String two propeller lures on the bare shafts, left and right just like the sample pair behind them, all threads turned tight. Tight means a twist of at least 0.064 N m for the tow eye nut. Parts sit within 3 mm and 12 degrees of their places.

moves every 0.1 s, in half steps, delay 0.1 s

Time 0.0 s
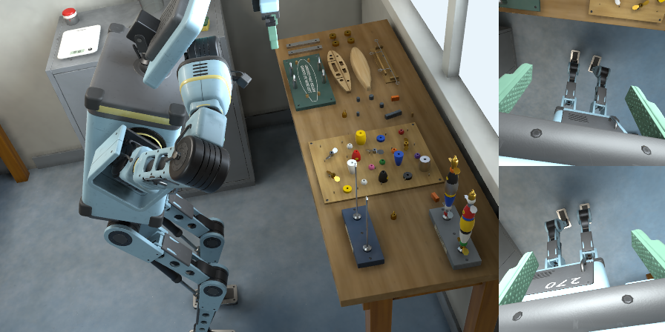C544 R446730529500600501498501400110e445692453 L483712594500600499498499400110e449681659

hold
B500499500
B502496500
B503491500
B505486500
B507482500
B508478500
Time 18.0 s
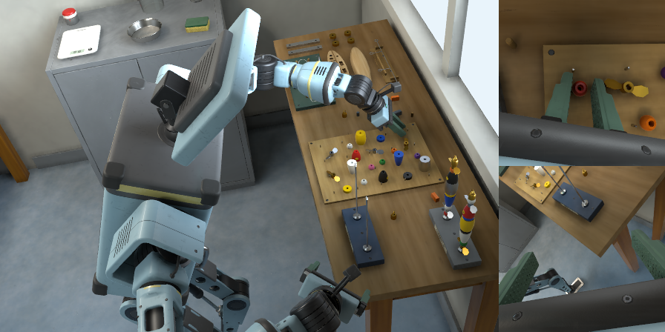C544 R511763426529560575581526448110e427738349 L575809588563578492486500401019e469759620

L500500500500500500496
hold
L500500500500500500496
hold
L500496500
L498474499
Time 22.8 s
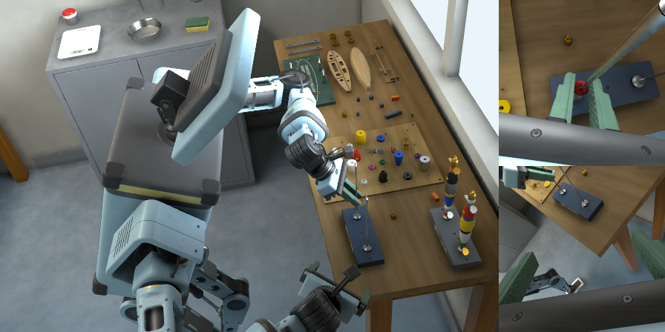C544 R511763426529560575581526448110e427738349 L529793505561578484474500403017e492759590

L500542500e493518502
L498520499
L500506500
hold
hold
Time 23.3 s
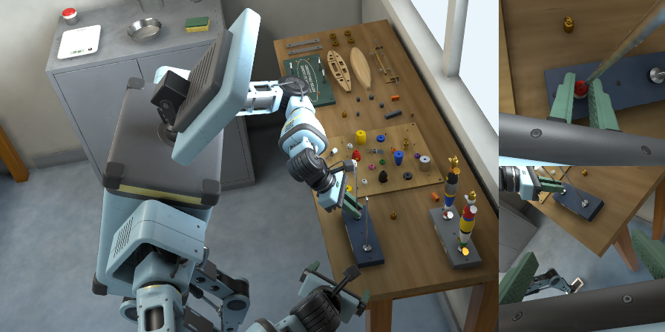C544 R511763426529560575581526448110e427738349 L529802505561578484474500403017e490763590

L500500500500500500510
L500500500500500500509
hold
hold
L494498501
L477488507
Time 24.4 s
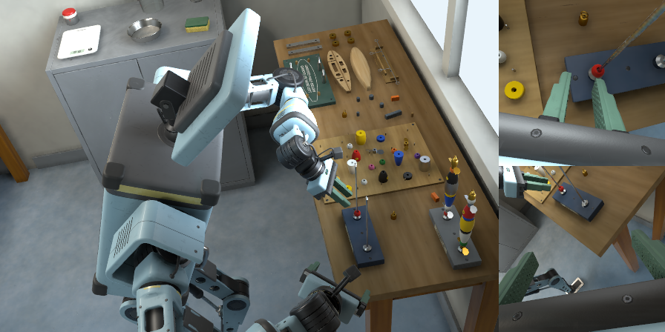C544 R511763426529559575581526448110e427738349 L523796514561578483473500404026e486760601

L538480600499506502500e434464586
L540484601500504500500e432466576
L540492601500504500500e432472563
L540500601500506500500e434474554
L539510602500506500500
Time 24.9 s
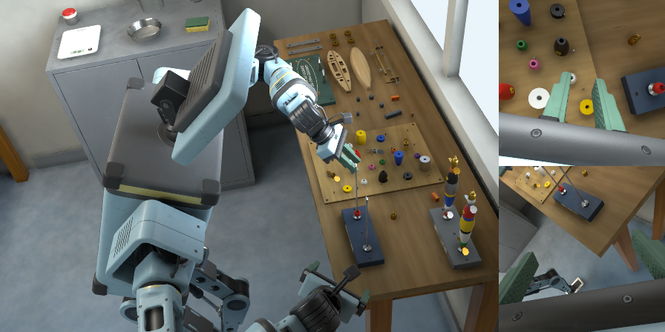C544 R511763426529559575581526448110e426738349 L533791541560578480468500405026e470750622

L538514600500506500500
L536516596500504500500
L532516585500504500500
L524514566
L518510545500502500500
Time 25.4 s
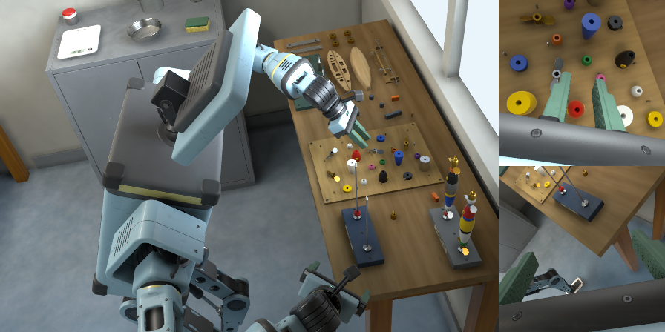C544 R511763426529560575581526448110e427738349 L543795566558578477463500407026e456747632

L508506522
L502500507
L500500500
L500500500
L503504500500500500497
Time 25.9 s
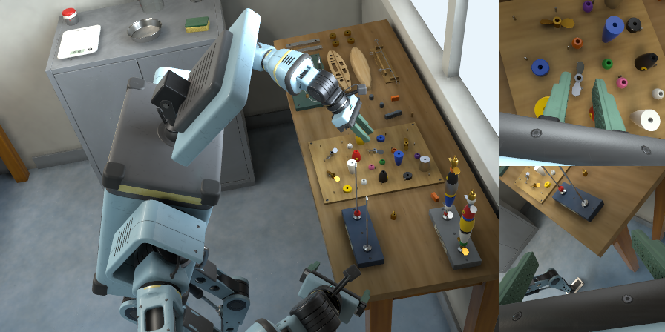C544 R511763426529560575581526448110e427738349 L546796572558578476462500407026e454746633

L513520493
L524540489502500501500
L524550489
L518546494e520514488
L508538496e511508493
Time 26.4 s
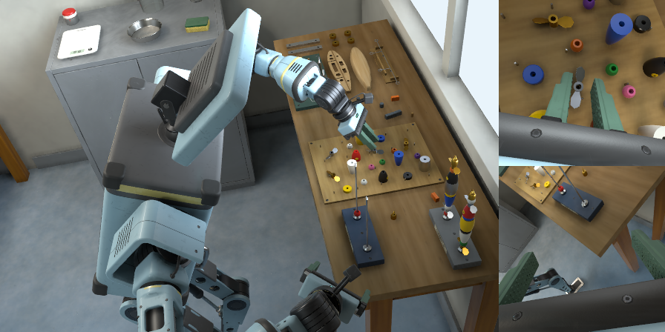C544 R511763426529560575581526448110e427738349 L550804570558578476462500407023e458750630

L503528500
L500516500
L500508500
hold
hold
L500500500501500498496
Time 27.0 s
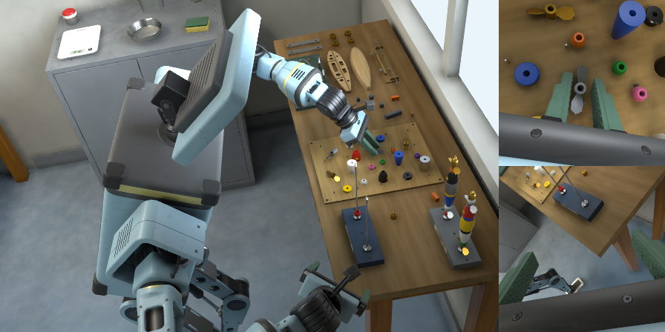C544 R511763426529560575581526448110e427738349 L551809570558578476462500407023e460751629

hold
L500500500500500500496
hold
L500498500500500500496
hold
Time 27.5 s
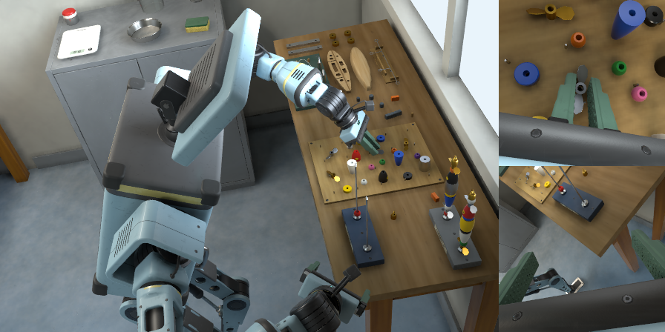C544 R511763426529560575581526448110e427738349 L551809570558578477462500407015e459752629

L500500500500500500497
hold
L500496500
L500478500
L499456494
L492442475500502500500
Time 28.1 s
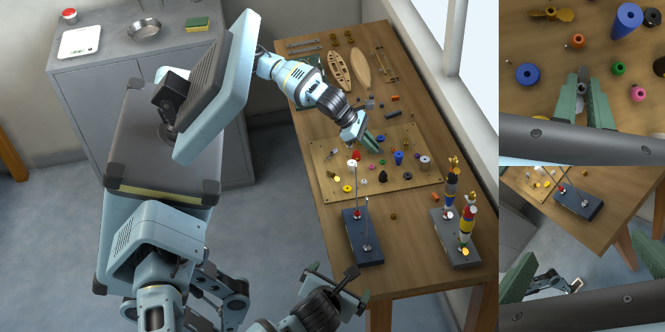C544 R511763426529560575581526448110e427738349 L551807570558578477462500407012e459751629

L485436455500506500500
L481434437500508500500
L481434428500510500500
L479434424500510500500e530480485
L477434423500510500500e535476482
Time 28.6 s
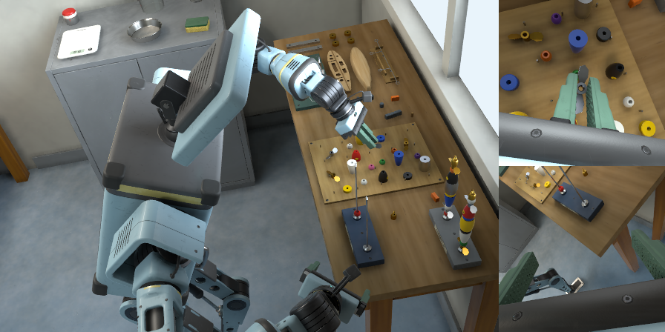C544 R511763426529560575581526448110e427738349 L547791557557578474457501410012e463747628

L476434424500512500500
L476436424499512502500
L477434423499510502500
L479434424500510500500
L477434426500512500500
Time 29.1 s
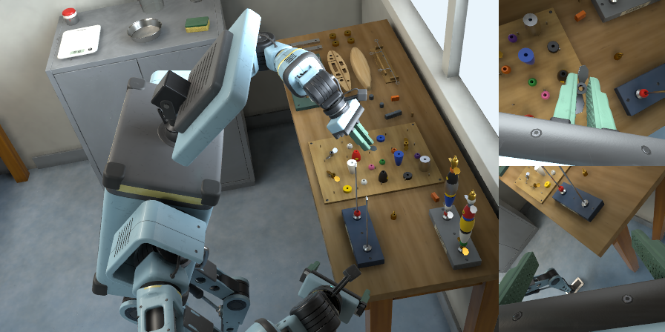C544 R511763426529560575581526448110e427738349 L540773537554578468449500414012e473742621

L476434424500512500500
L476434424500510500500e543462455
L477436426498510499500e541460451
L477448426498510499500e540466447
L478464429500510500500e537476447
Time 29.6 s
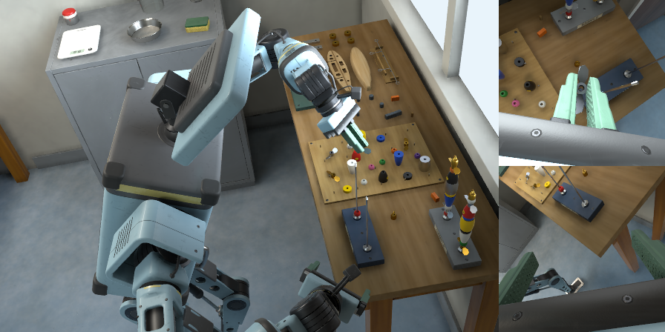C544 R511763426529560575581526448110e427738349 L533755517551578463440501420012e485733609

L482476442500508500500e529482454
L487490459e519490469
L492500478499502502500
hold
hold
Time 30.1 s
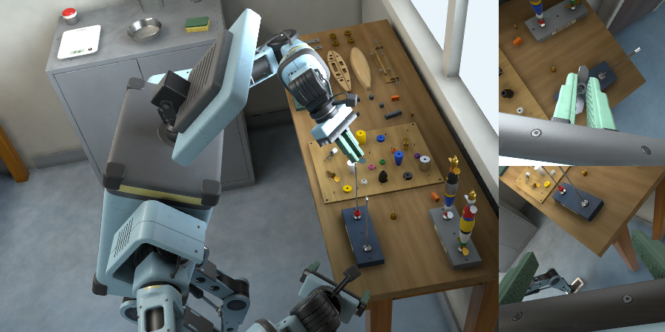C544 R511763426529560575581526448110e427738349 L528750504548578460436500423012e491729599

hold
L500512500
L499526502500502500500
L499536502500506500500
L500538500500512500500
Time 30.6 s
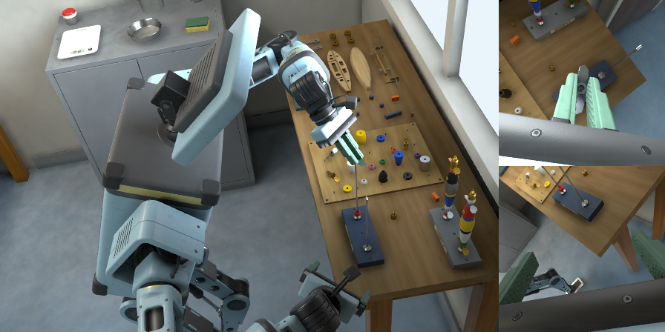C544 R511763426529560575581526448110e427738349 L528753504548578459435500424012e491730600

L498552499500522500500
L498564499500532500500
L498572499500536500500
L500574500500538500500e484538520
L500574500500538500500
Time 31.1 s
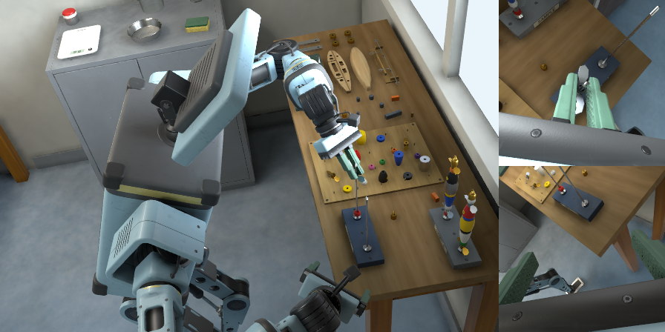C544 R511763426529560575581526448110e427738349 L528767504538578450420500440012e488741604

L498572499500538500500
L497574500500538500500
L497574500500538500500
L500570500500536500500
L500566500500534500500
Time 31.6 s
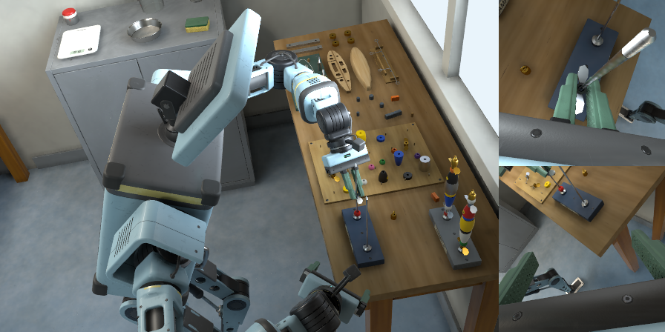C544 R511763426529560575581526448110e427738349 L528787504518578440404500471012e485751606

L500550500500526500500
L500536500500516500500
L502518501501508498500
hold
hold
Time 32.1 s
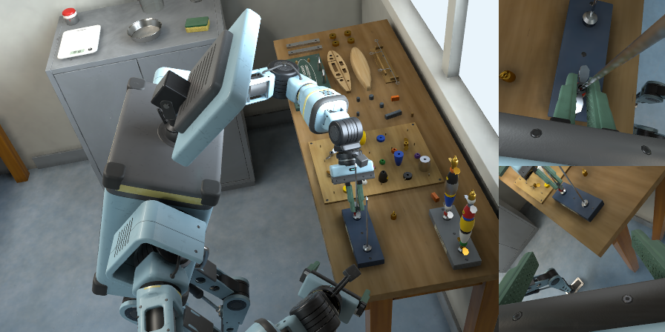C544 R511763426529560575581526448110e427738349 L528799503505578437400500492012e485757604

L502500501500498500515
hold
hold
hold
L499498504
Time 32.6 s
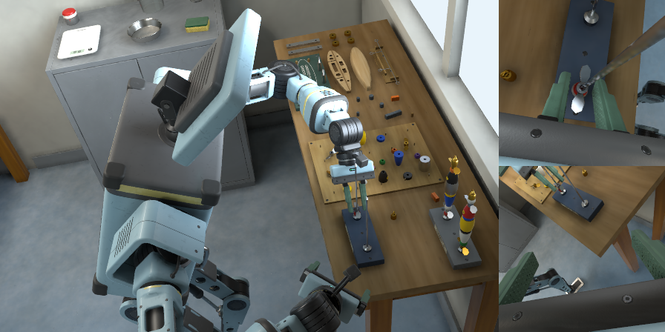C544 R511763426529560575581526448110e427738349 L528799504505578437400500491027e485757604

L497498526e487490520
L496500550
L495498560500494500500
L496500556500488500500
L503496541500476500500
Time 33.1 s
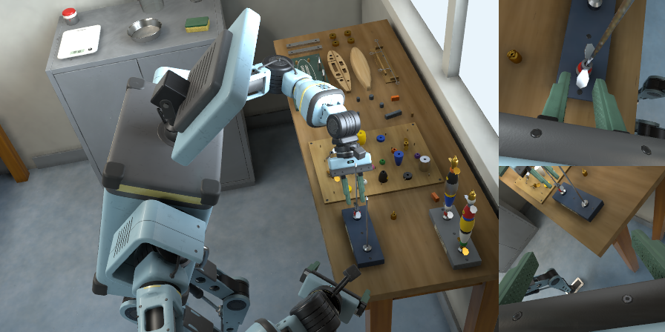C544 R511763426529560575581526448110e427738349 L527799512507578438401500489027e480756610

L505498522500468500500
L506498515500464500500
L506500515500462500500
L506498518500462500500
L505498517500464500500e491494511
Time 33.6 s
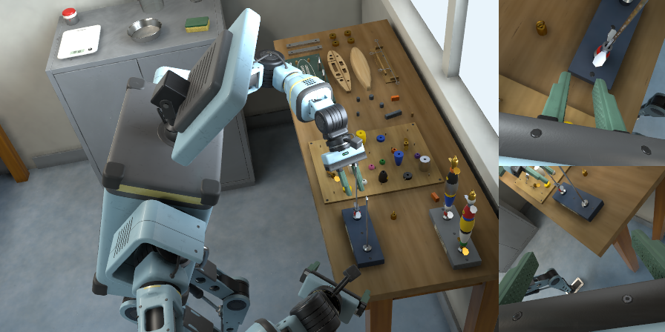C544 R511763426529559575581526448110e427738349 L529798520524578442408500462027e475755617

L508496516500464500500
L508498516500462500500
L506498518500462500500
L505498519501462498500
L506496518501462498500
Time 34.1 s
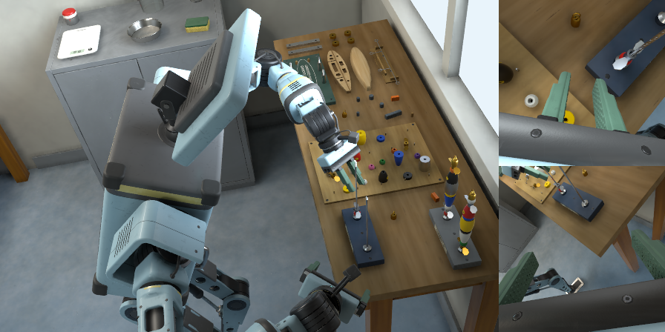C544 R511763426529560575581526448110e427738349 L530798524542578453426500433027e473755619

L505496517500464500500
L503498518500464500500
L503498518500462500500
L505498519500462500500e510504487
L503498518500464500500e512502489
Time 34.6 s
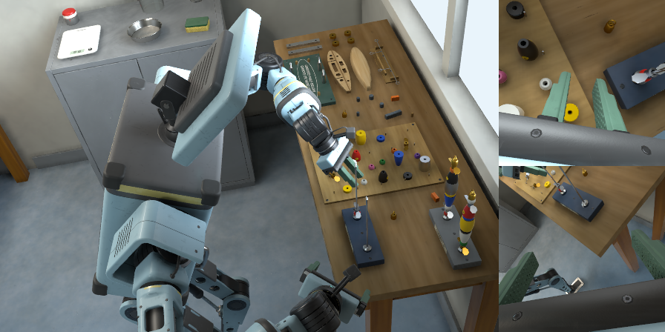C544 R511763426529560575581526448110e427738349 L532797529556578471453500411027e473758617

L503496518500464500500
L502498520500462500500
L502496520501462498500
L502498520500464500500
L502498520500466500500
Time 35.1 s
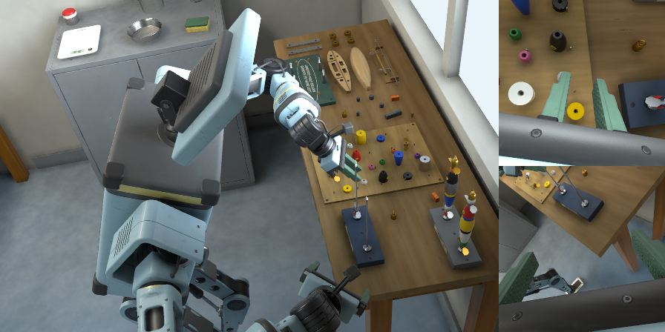C544 R511763426529560575581526448110e427738349 L533796534563577491486500401027e477760613

L502498517500468500500
L500498513501476498500
L501498508502484501500
L499500504502492501500
L500500500500496500500
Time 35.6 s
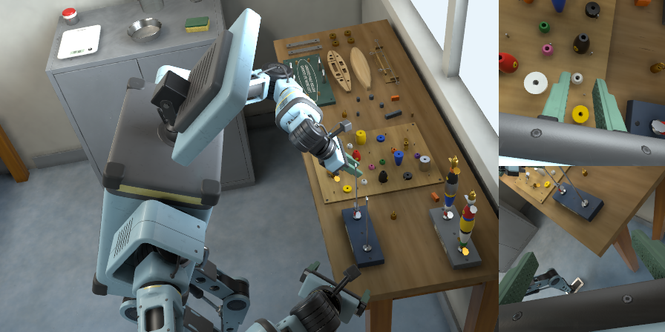C544 R511763426529560575581526448110e427738349 L533796538563578507511500401027e480762609

hold
hold
L515520504e499500502
L528542507e497506500
L526550506
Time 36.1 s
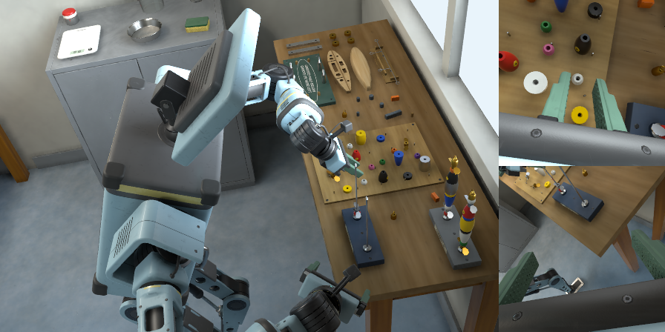C544 R511763426529560575581526448110e427738349 L534797539562578508513500401027e480762608

L516548502
L509540502
L504530501
L500518500
hold
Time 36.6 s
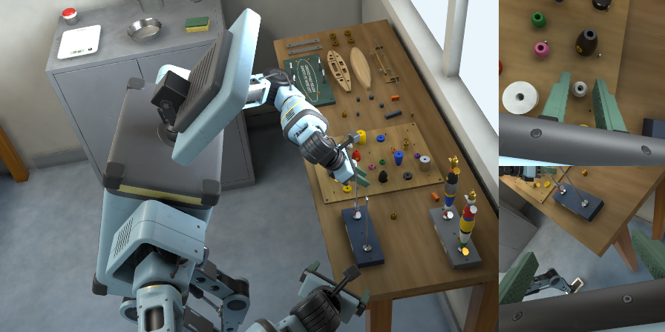C544 R511763426529560575581526448110e427738349 L539809539562578508513500401027e479766607

L500500500
hold
L500498500500502500496
hold
L500500500500500500496
hold
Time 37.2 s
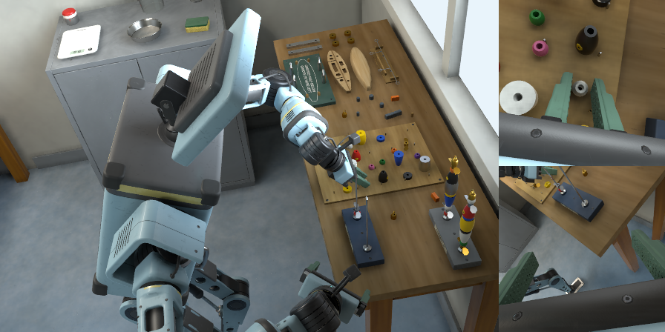C544 R511763426529560575581526448110e427738349 L539809539562578508512500401023e478767608

L500500500500500500496
hold
L500500500500500500496
hold
L500496500
L500476500
